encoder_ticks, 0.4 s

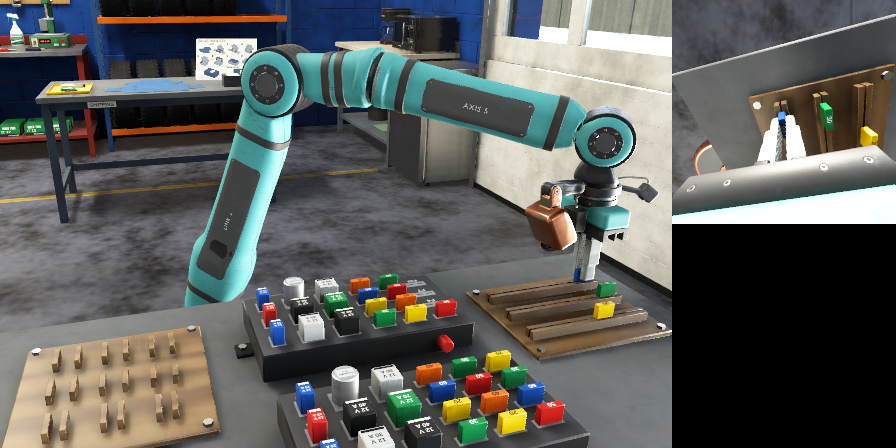R joints -55 15 86 0 79 141, 493 611 33, 0 0 -100, 100 7 0, 8. Camera 1283 1 460, -91 22 -36, 23 97 0
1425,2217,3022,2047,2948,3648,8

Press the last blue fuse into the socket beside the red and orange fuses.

1427,2213,2994,2047,2981,3646,0
